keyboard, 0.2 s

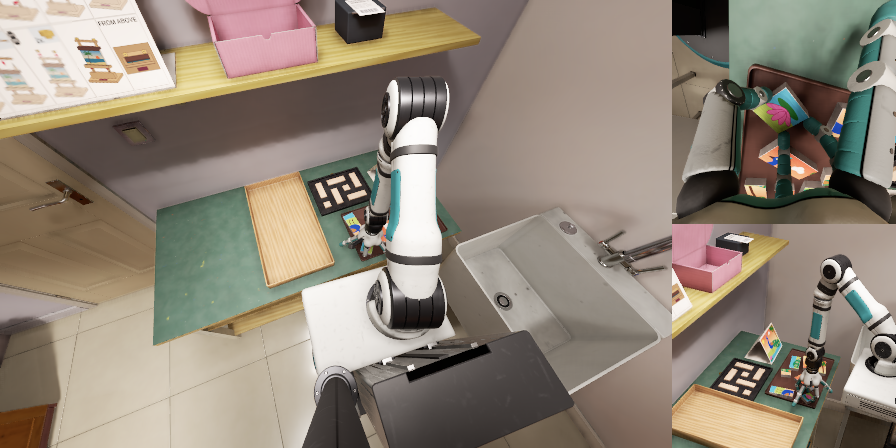R 139 905 412, 0 100 0, 31 0 95, 55, tips 0 -36 147, 110 -36 132, 20 28 147, -21 29 147, -110 -36 131. Base. Camera 938, 0 87 50, 100 0 0

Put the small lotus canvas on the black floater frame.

> a1 r18 x15 index -1 0 1 little 1 0 2
